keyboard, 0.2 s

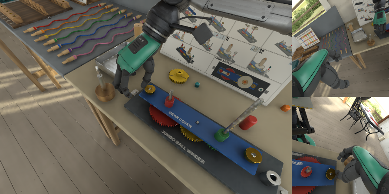R -23 281 250, 0 100 0, -88 0 -48, 33, tips 12 27 123, 24 75 125, 6 75 125, -10 40 66, -21 39 59. L -443 51 203, 8 100 -5, -44 -1 -90, 70, tips 15 -4 124, 24 -89 125, 6 -89 125, -10 -40 66, -22 -39 59. Base. Head 0 34. Camera 355, 0 79 61, 100 0 0

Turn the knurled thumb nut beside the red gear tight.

R> d11 f1 s2 z10 thumb 0 -3 0
